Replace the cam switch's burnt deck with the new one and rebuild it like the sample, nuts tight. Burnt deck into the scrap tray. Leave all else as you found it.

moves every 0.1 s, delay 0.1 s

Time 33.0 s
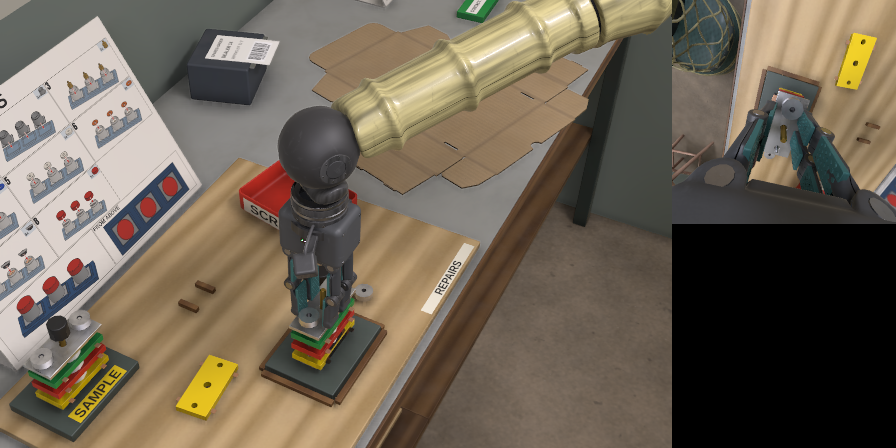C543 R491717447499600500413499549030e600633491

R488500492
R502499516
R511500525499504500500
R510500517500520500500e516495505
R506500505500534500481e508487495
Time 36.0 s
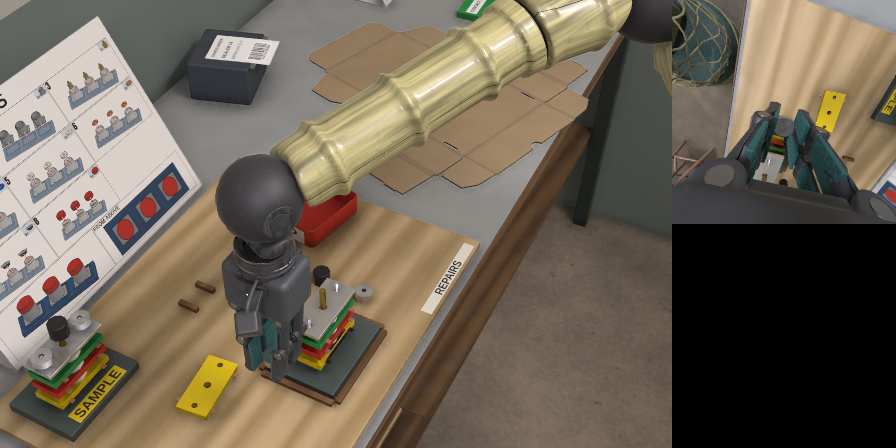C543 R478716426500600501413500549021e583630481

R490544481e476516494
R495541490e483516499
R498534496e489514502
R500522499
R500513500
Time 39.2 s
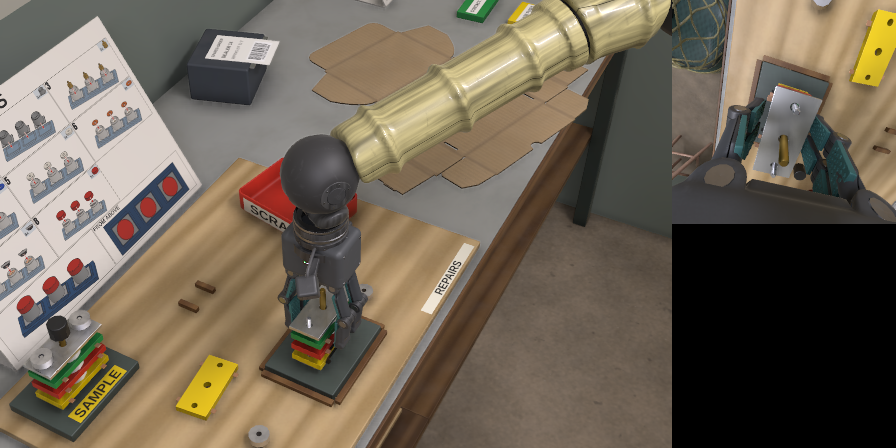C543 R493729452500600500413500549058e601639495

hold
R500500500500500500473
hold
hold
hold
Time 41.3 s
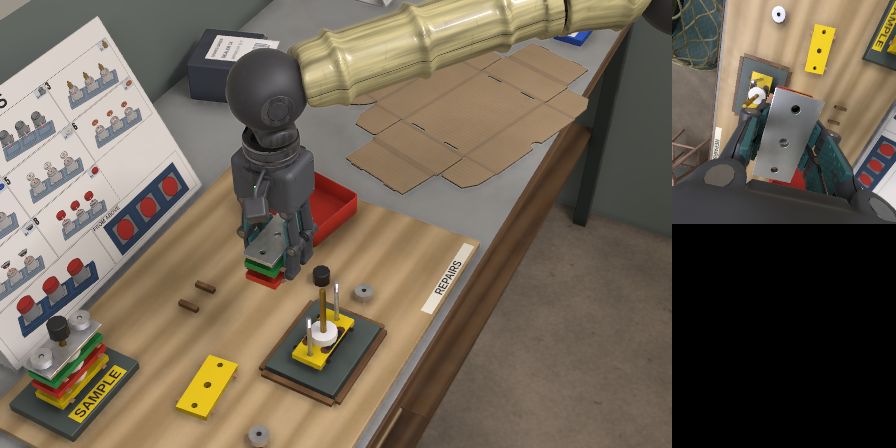C543 R478707461501600499413501549041e593635489

R480548511e480525504
R489551506e486523505
R496547503e491520506
R499538500e495517506
R500526499
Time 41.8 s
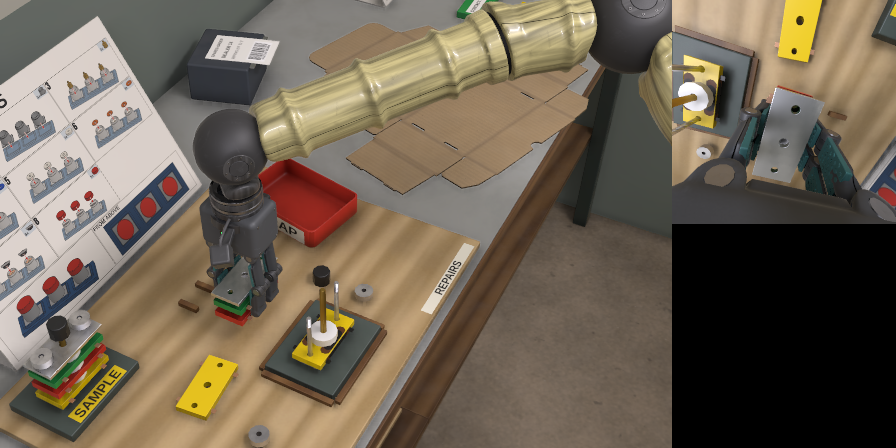C543 R468732466501600500413500549041e583648491

R500514499
R500506499
R501502500500500500517
hold
hold
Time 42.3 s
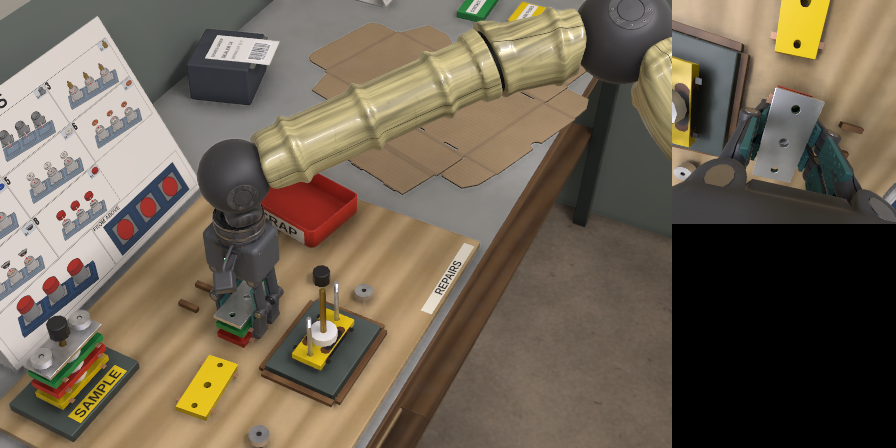C543 R468740466500600500413500549046e581651492

R500500499
hold
hold
hold
R500493500
R500485500
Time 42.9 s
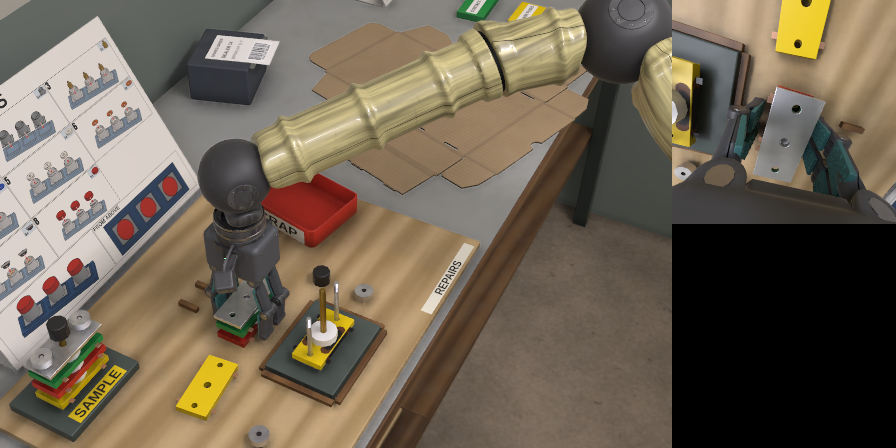C543 R468740466500600500413500549058e581651492

R500472500e505489497
R501461499e507485496
R505454497e511480495
R510453494500500500490e514478495
R519459488e520478498
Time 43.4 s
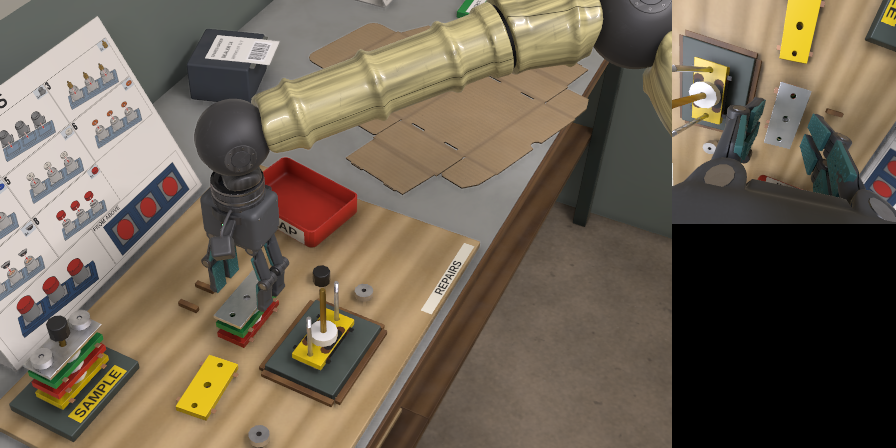C543 R469723466500600500413500549058e585644490

R529467484e526479501
R537478480e530481503
R540489478e531485504
R535503480e525492505
R527516484e517500507
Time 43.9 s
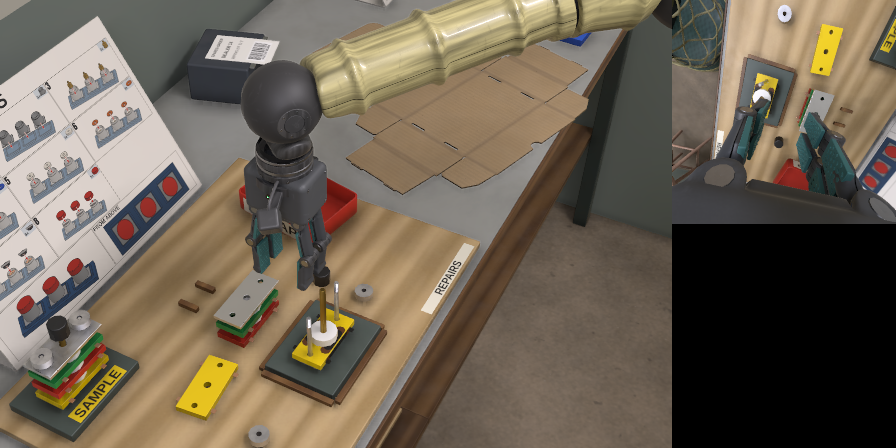C543 R485707456499600500413499549048e600633491

R516531491e505508508
R506542497e495515508
R501543499e492516507
R500537500e492514505
R500523500e495509503
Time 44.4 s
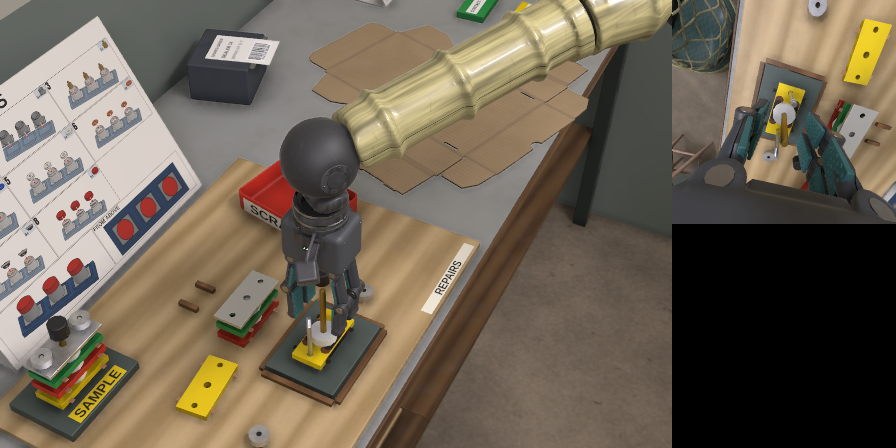C543 R493724452500600500413500549048e602637495

R500514499e497506502
R500506499e499502501
R500502500e500501501
R500500500
hold
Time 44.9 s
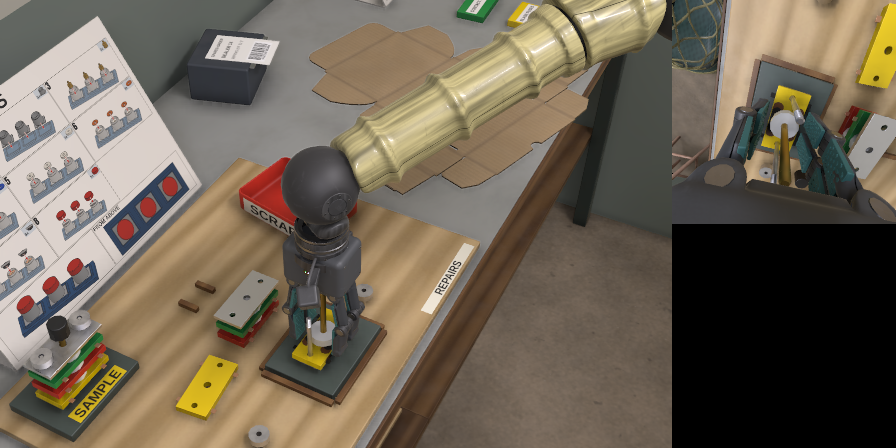C543 R493732452500600500413500549048e600640496

R500500499500500500477
hold
hold
hold
hold
hold
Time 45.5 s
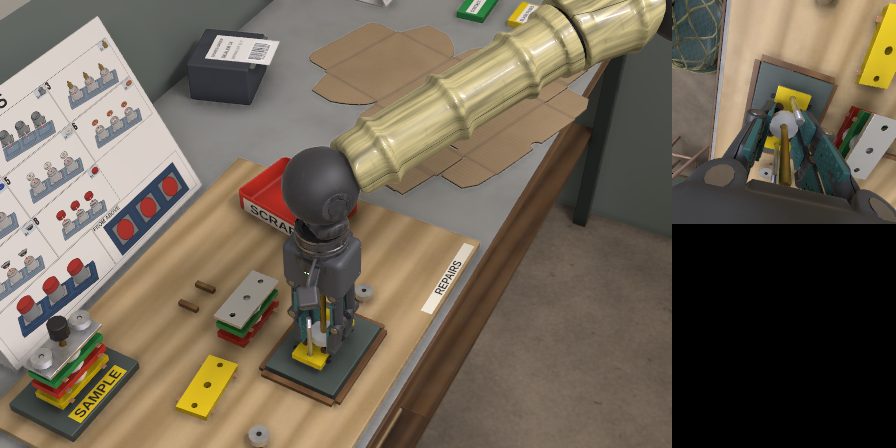C543 R493732452500600500413500549032e600640496

R500492500500500500490
R500483500
R500474500e506490497
R500468499e507489496
R500465500e507488495
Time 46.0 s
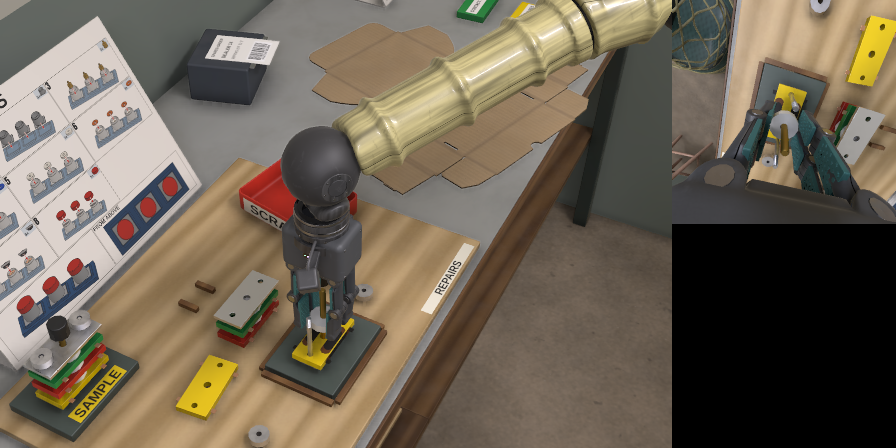C543 R493723452500600500413500549032e602637495

R500464500e507487494
R500467499e505488494
R497471498e502490494
R487480495500499500500e490494492
R475492490500497500500e476499489
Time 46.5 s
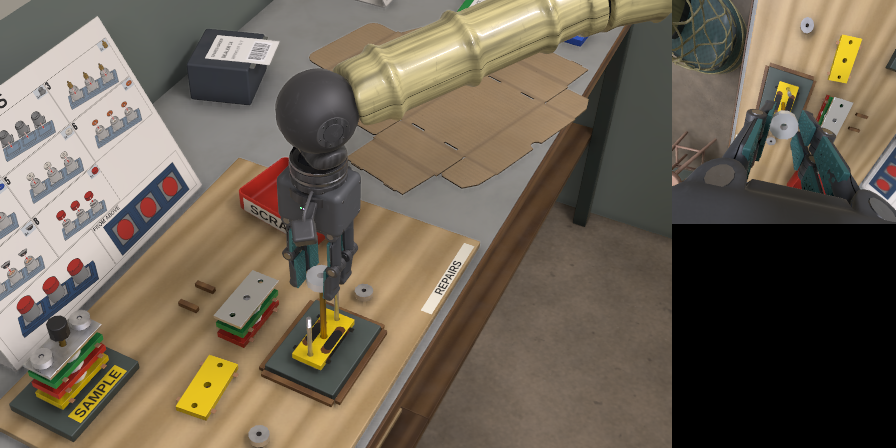C543 R492705452500600500413500549032e605631492

R462501484500496500500e463503485
R454505481501495500500e455506482
R452511481501495501500e453510481
R454519482500495501500e455515483
R461530485500497501500e460520487
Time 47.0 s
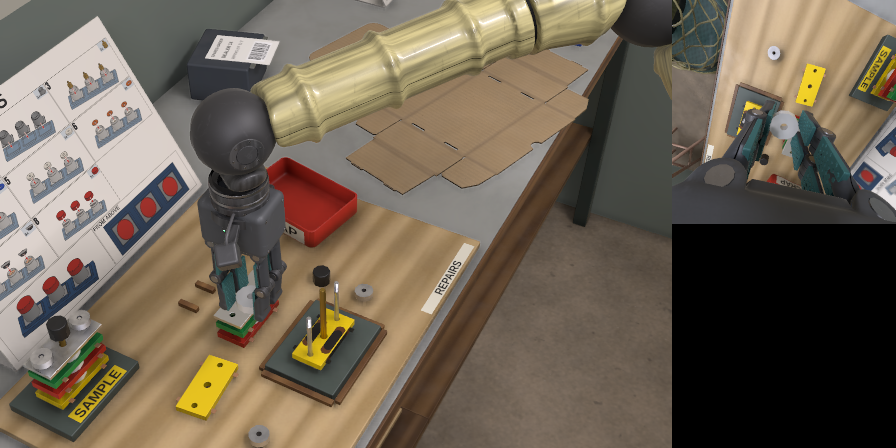C543 R469708443501600500409500542032e584633483

R469540488500498501500e466522490
R479546491e475522495
R488545495e483521500
R495535498e490516502
R499523500e496510503
